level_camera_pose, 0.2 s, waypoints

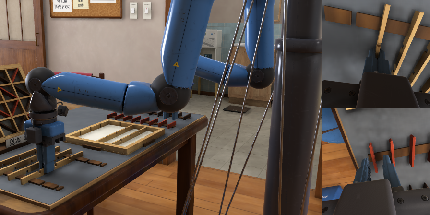R 40 346 1335, 0 100 0, -88 0 48, 26. L -293 373 889, 0 100 0, -88 0 47, 5. Base. Camera 1120, 0 23 97, 100 -1 0
R510587584500600500412500548026 L427593472500600500412500547005 B500500500

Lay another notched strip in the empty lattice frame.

L427590472500600500412500547000
